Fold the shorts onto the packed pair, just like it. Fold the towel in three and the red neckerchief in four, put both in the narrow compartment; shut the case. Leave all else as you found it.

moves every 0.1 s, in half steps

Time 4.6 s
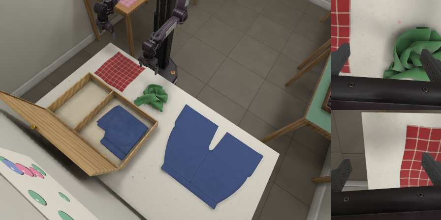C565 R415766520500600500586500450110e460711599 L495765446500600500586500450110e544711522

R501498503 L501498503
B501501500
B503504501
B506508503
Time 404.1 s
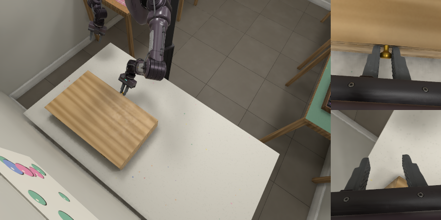C565 R396762502464591480593535496050e418692596 L453780404464579450419500559017e505673379

Le515506501
L500500500
L500502500
hold
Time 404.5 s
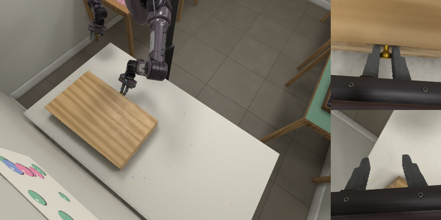C565 R396762502464591480593535496050e418692596 L453780404464579450419500559017e506674379

L502500501
hold
hold
hold
hold
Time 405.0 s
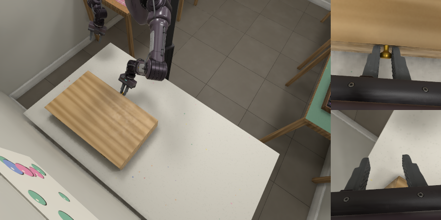C565 R396762502464591480593535496050e418692596 L453780404464579450419500559017e506674379

hold
L500500500
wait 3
L500500500502500501516
hold
L501500503500500500500
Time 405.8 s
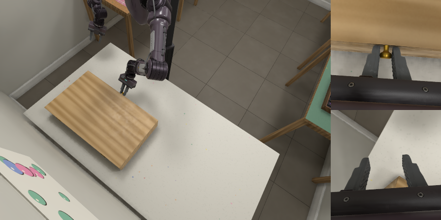C565 R396762502464591480593535496050e418692596 L453780404464579451419500559026e507674379

hold
L502498501
hold
L502498501500500500515
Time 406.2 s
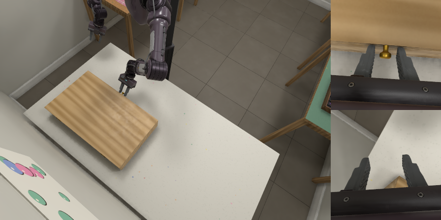C565 R396762502464591480593535496050e418692596 L452780405464579451419500559040e507674379

L503498504
L508494511503500499512
L520484523507500495500
L532472531512498493511
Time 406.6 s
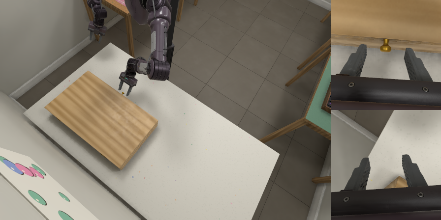C565 R396762502465591480593535496050e418692596 L455778408467582454419500558066e509673378

L539462530516498490500
L541458525518500486511
L546456516520502486500
L549452509520500486510
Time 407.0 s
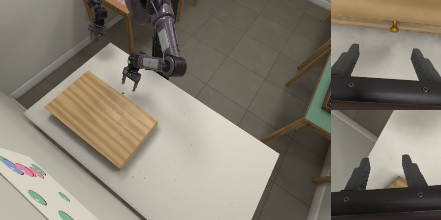C565 R396762502464591480593535496050e418692596 L463770412474590465419499558081e526667379

L555454507520500486500
L558456509521500484504
L560458509520500483500
L561462508516498486504
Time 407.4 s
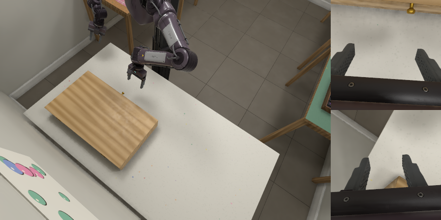C565 R396762502465591480593535496050e418692596 L476758414486597480419500558099e536656380

L557470506514498489500
L550474507513500491500
L536482504510500494500
L521490502504500495500
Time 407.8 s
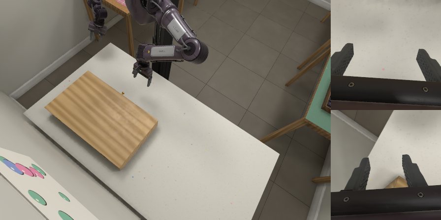C565 R396762502464591480593535496050e418692596 L486753415491599489418500558099e545646384

L511496501
hold
hold
hold
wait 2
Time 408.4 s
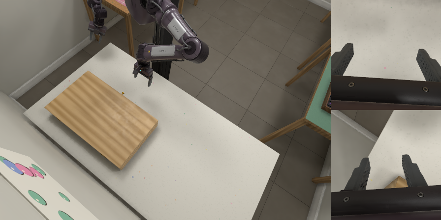C565 R396762502464591480593535496050e418692596 L486753415492599489419500558099e546645384

L502500501e504504502
Le507506504
L503498499
hold
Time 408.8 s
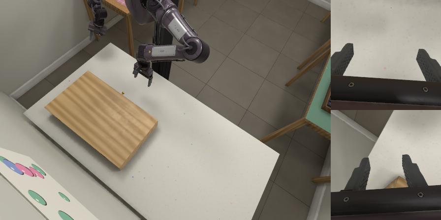C565 R396762502464591480593535496050e418692596 L486753414492599489419500558099e547646385

hold
L501500503
hold
hold
